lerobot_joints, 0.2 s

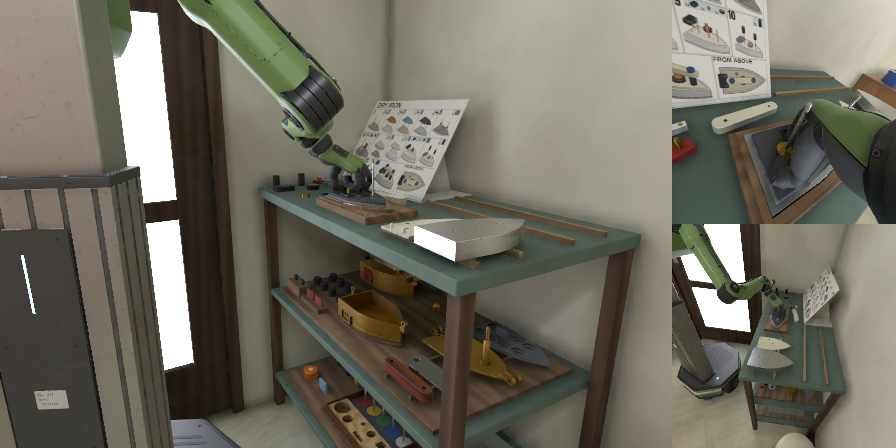R joints -16 44 104 -93 127, 338 -506 835, 26 -14 -96, -35 -93 5, 16, tips 18 25 107, 18 68 107, 7 43 72, -10 40 64. Torso joints 761. Base. Camera -768 -403 1050, 96 -5 -26, -6 -100 -1
{"j1.pos": -15.8, "j2.pos": 43.7, "j3.pos": 104.4, "j4.pos": -93.2, "j5.pos": 126.8, "grip.pos": 16, "thumb_x.pos": 17.9, "thumb_y.pos": 24.8, "thumb_z.pos": 107.0, "index_x.pos": 17.7, "index_y.pos": 67.8, "index_z.pos": 107.2, "middle_x.pos": 6.7, "middle_y.pos": 43.4, "middle_z.pos": 72.1, "ring_x.pos": -9.9, "ring_y.pos": 40.3, "ring_z.pos": 64.1, "t1.pos": 760.8, "forward.pos": 0.0, "left.pos": 0.0, "turn_left.pos": 0.0}

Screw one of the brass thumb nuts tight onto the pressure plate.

{"j1.pos": -28.2, "j2.pos": 52.4, "j3.pos": 108.0, "j4.pos": -73.0, "j5.pos": 121.3, "grip.pos": 16, "thumb_x.pos": 17.3, "thumb_y.pos": 25.5, "thumb_z.pos": 106.7, "index_x.pos": 17.7, "index_y.pos": 67.5, "index_z.pos": 107.1, "middle_x.pos": 6.7, "middle_y.pos": 43.5, "middle_z.pos": 72.4, "ring_x.pos": -9.9, "ring_y.pos": 40.4, "ring_z.pos": 64.5, "t1.pos": 760.8, "forward.pos": 0.1, "left.pos": 0.0, "turn_left.pos": 0.0}
